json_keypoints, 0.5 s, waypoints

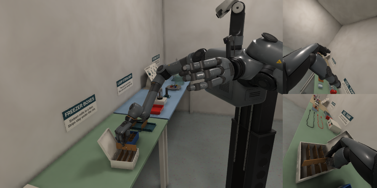R 615 -199 98, 12 9 -99, 90 40 14, 0, tips 17 39 123, 24 50 124, 6 45 64, -14 43 57. L 485 350 634, 94 -31 -17, -34 -91 -24, 96, tips 17 13 122, 29 -106 123, 6 -107 125, -18 -107 121. Camera 711 796 757, -21 -92 -33, -97 25 -7
{"right": {"points": [601.5, -209.6, 216.5, 606.4, -202.7, 96.4, 624.5, -194.6, 99.2], "thumb": [16.5, 38.9, 122.7], "index": [23.7, 49.7, 124.5], "middle": [5.6, 44.6, 63.6], "ring": [-13.6, 43.1, 56.6]}, "left": {"points": [372.4, 387.5, 653.5, 464.8, 297.7, 619.6, 504.6, 402.9, 647.7], "thumb": [16.9, 12.6, 122.0], "index": [29.1, -106.0, 123.5], "middle": [5.6, -106.9, 124.6], "ring": [-18.0, -107.0, 121.0]}}

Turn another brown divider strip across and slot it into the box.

{"right": {"points": [602.0, -209.5, 206.8, 605.9, -201.8, 86.7, 624.5, -193.4, 89.6], "thumb": [21.0, 53.0, 117.7], "index": [22.8, 37.3, 119.2], "middle": [5.6, 44.6, 63.5], "ring": [-13.5, 43.2, 56.7]}, "left": {"points": [372.1, 387.6, 653.6, 464.6, 297.9, 619.6, 504.3, 403.1, 647.8]}}
